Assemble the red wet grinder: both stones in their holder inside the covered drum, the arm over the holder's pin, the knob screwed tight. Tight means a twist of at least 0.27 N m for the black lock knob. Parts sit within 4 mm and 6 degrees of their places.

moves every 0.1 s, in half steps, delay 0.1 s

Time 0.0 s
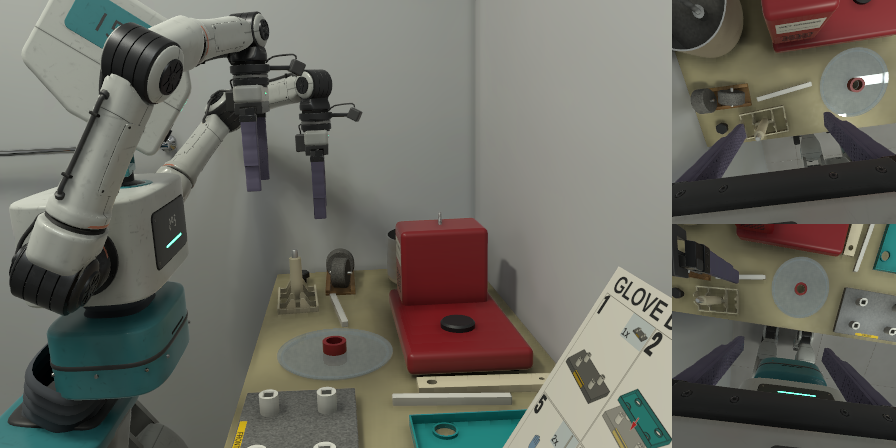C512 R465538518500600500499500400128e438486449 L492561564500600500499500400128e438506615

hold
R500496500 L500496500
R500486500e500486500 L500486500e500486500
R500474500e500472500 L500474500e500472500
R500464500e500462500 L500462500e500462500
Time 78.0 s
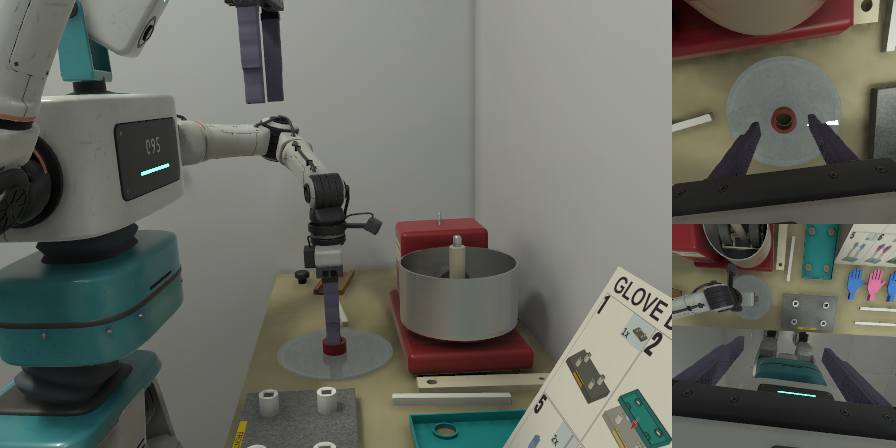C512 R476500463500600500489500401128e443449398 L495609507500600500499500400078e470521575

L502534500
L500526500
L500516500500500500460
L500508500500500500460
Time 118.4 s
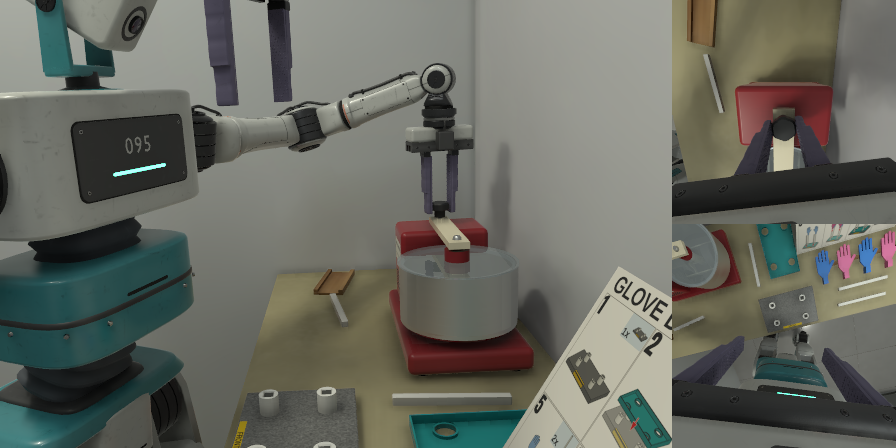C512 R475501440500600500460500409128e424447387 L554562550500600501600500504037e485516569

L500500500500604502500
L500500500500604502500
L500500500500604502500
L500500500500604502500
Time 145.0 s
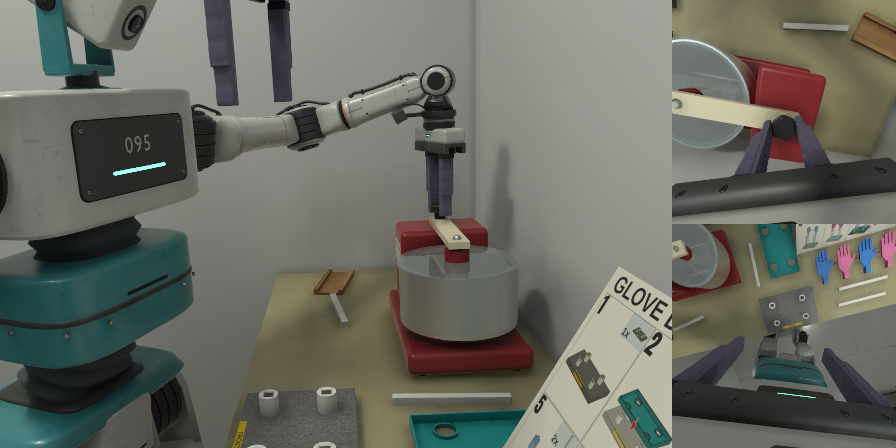C512 R475501440500600500460500409128e424447387 L554562550500600500469500595037e484516569

L500500500500528500500
L500500500500530500500
L500500500500522500500
hold
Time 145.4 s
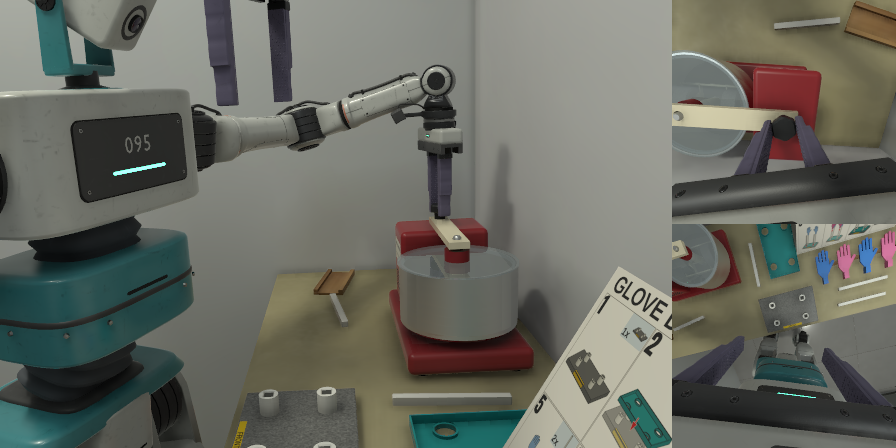C512 R475501440500600500460500409128e424447387 L554562550500600500483500599037e485516569

hold
L500500500500506500521
hold
hold
hold
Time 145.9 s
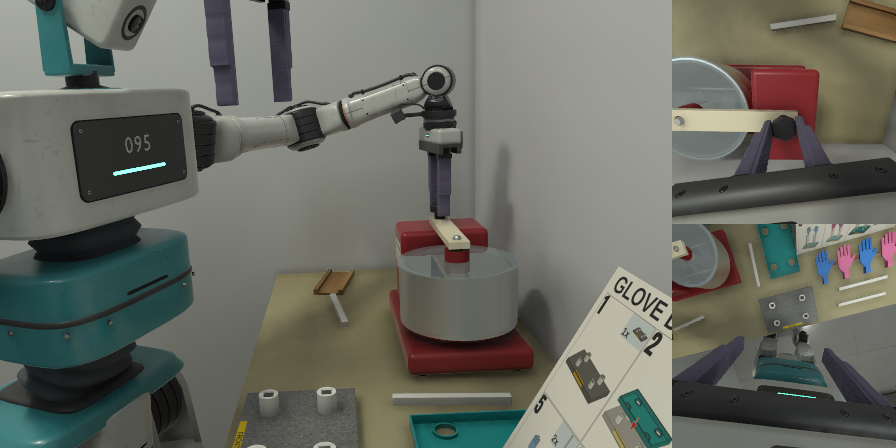C512 R475500440500600500460500409128e424447387 L554562550500600500486500599056e485516569

hold
L500494500
L500486500
L500476500
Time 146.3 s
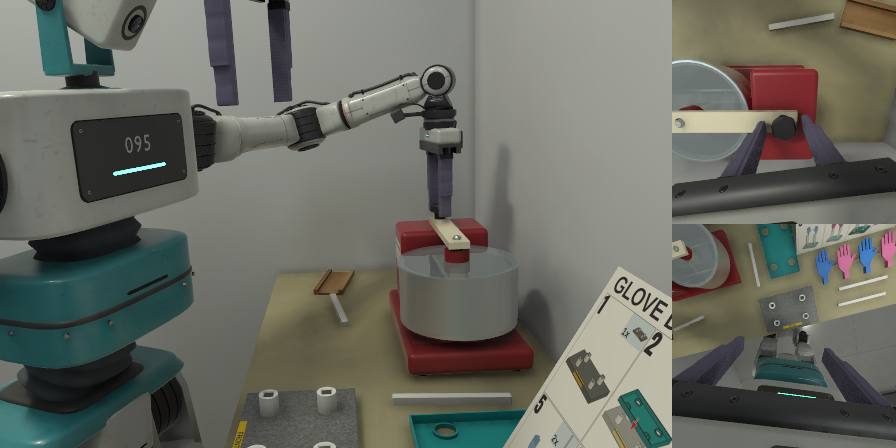C512 R475501440500600500460500409128e424447387 L554561550500600500488500599058e485516569

L500468500500500500531
L498464498
L494466497
L490470495
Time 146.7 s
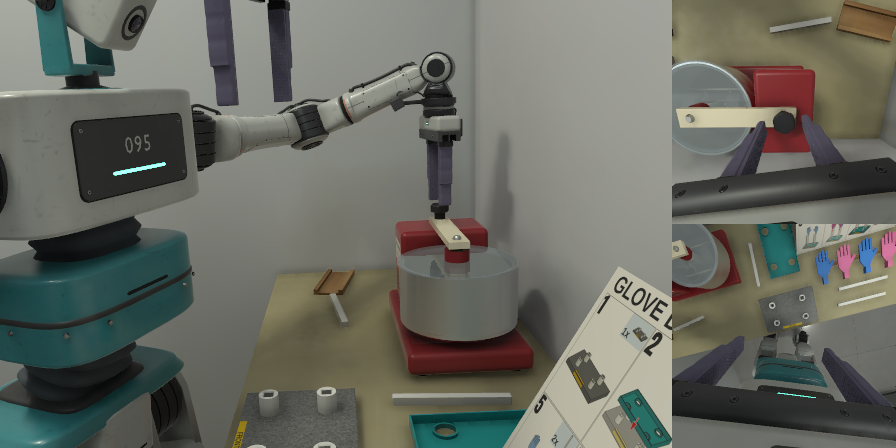C512 R475501440500600500460500409128e424447387 L554555550500600500488500599058e486515568

L487474491
Re500502500 L481480488e492490505
L477482486e485486509
L473486484e483490511
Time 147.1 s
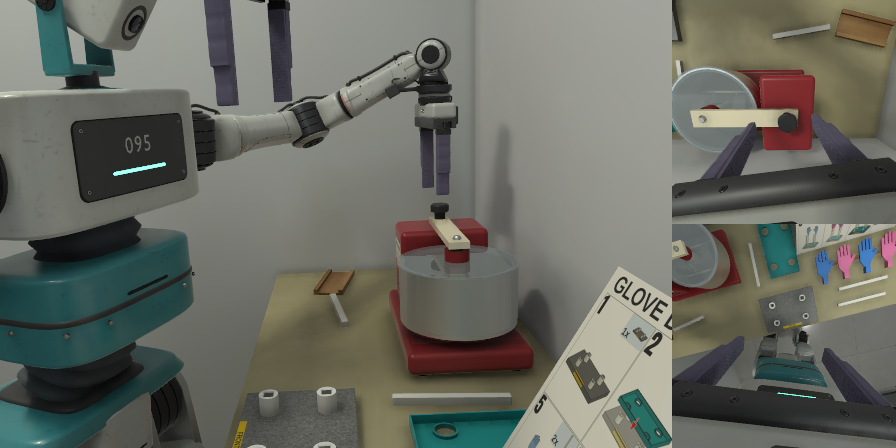C512 R476501440500600500460500409128e424447387 L550549548500600500488500599089e485513569

L469490481e483492511
L466492479e479492512
L462494475e479492512
L452496470e477498514
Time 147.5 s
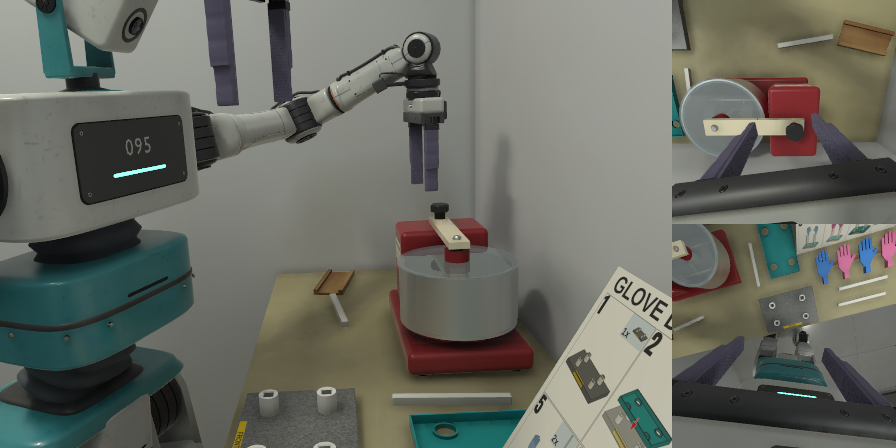C512 R476501440500600500460500409128e424448387 L544547544500600500488500599089e482511571

L445496465e475502514
L450498470e479502510
L464500477e485502507
L481500488e492500503
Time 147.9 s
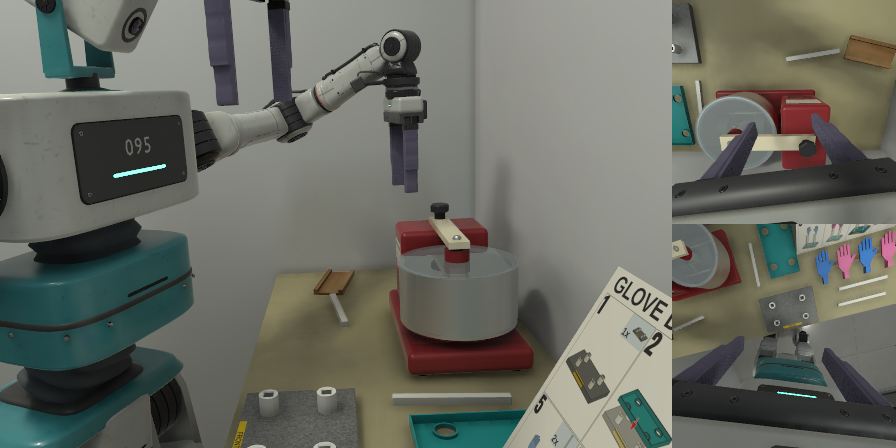C512 R475500440500600500460500409128e424448387 L532546536500600500488500599089e476511575

Le498500502
hold
L500500500
hold
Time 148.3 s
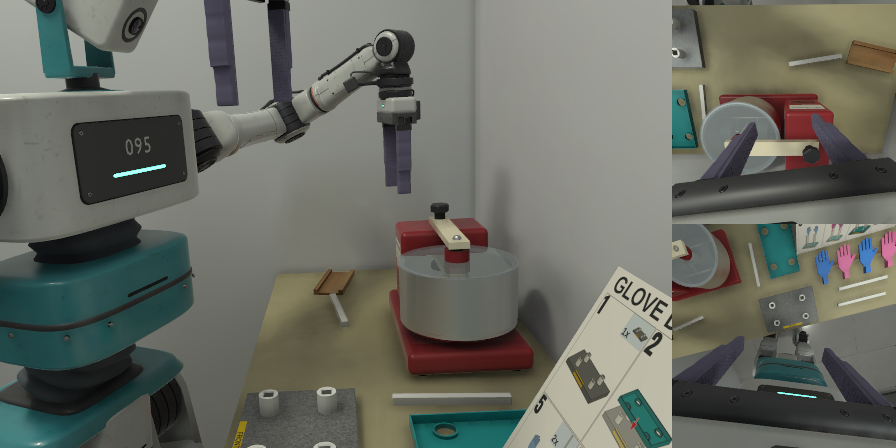C512 R475501440500600500460500409128e424448387 L531546536500600500488500599089e476511575

hold
hold
hold
hold
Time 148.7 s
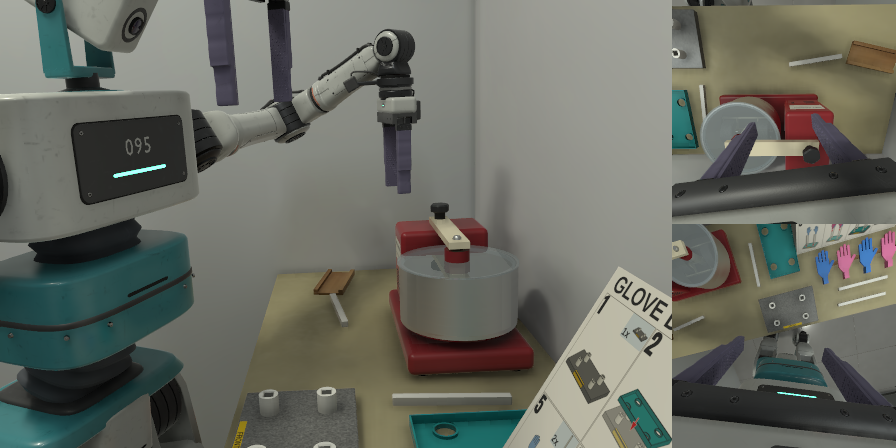C512 R475501440500600500460500409128e424448387 L530546536499600500488500599089e476511575

hold
hold
hold
hold
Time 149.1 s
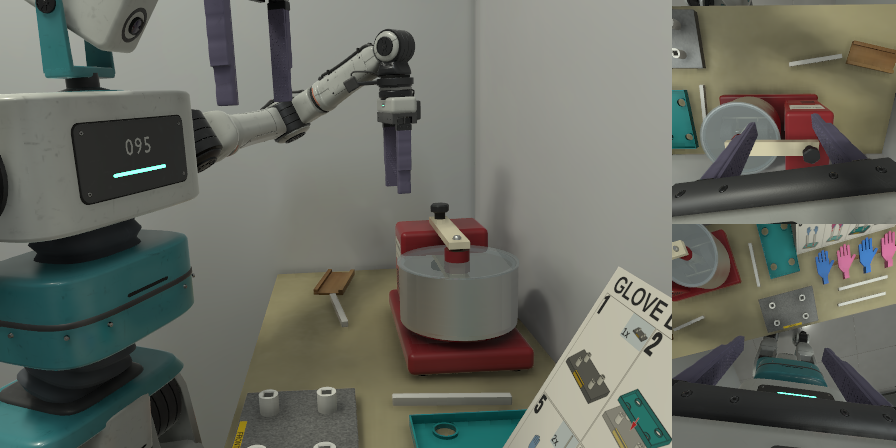C512 R475500440500600500460500409128e424448387 L530546536499600500488500599089e476511575

done
